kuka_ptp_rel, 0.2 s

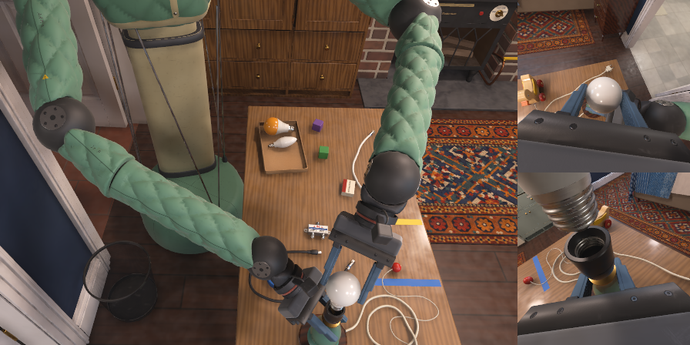R joints 60 1 -85 52 -144 19 -149, 991 270 108, 62 58 -53, 69 -73 0, 36. L joints 63 46 -69 84 78 -47 -10, 980 260 281, 49 -45 -75, -67 -74 1, 58. Torso joints 875. Base. Camera 1230 41 930, -63 15 -76, 22 97 1

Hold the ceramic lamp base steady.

R: GRIP(31.1)
L: PTP_REL {A1 -0.11, A2 0.08, A3 0.01, A4 0.07, A5 -0.01, A6 0.08, A7 -0.03}
L: GRIP(53.6)
